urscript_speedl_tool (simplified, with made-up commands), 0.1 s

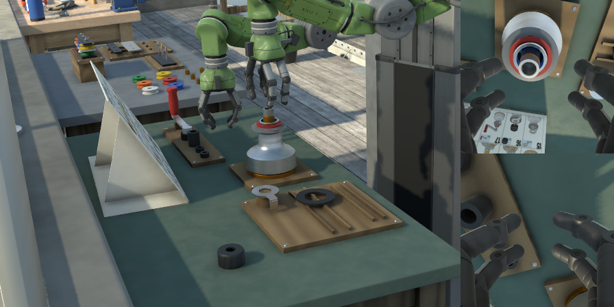R -69 608 1923, 0 100 0, 100 0 2, 30, tips 18 -23 146, 18 23 146, -18 23 146, -18 -22 146. L 53 486 1708, 0 100 0, 43 0 -90, 69, tips 19 43 147, 18 -42 147, -18 -42 146, -18 42 146. Base. Camera 686, -3 34 94, 100 7 0

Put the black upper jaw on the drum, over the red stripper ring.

right: speedl(in_tool([0.000, 0.000, 0.000, 0.00, 0.00, 0.00]), a=5)
right: rq_move(195)
right: set_thumb([0.000, 0.000, 0.000])
right: set_index([0.000, 0.000, 0.000])
right: set_middle([0.000, 0.000, 0.000])
right: set_ring([0.000, 0.000, 0.000])
left: speedl(in_tool([0.022, 0.177, -0.021, 0.01, -0.01, 1.38]), a=5)
left: rq_move(77)
left: set_thumb([0.000, 0.000, 0.000])
left: set_index([0.000, 0.000, 0.000])
left: set_middle([0.000, 0.000, 0.000])
left: set_ring([0.000, 0.000, 0.000])
set_base([0.000, 0.000, 0.00])
